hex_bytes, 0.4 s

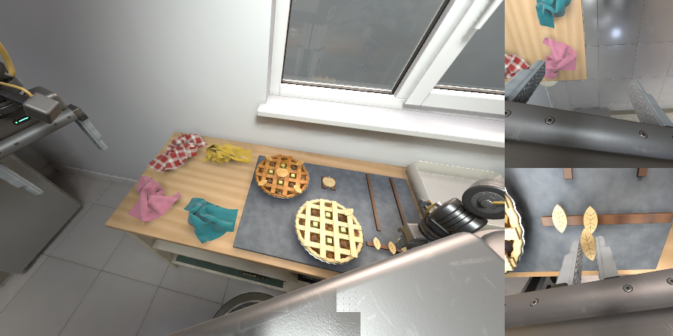R 497 639 206, 0 100 1, 100 0 -3, 19. L -337 263 230, 0 100 1, -49 0 -87, 110. Base. Head -16 50. Camera 732, 0 77 64, 100 0 0

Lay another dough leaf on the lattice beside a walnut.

7BE3367FB7F87F836ED73800800800800800800000800800800800800
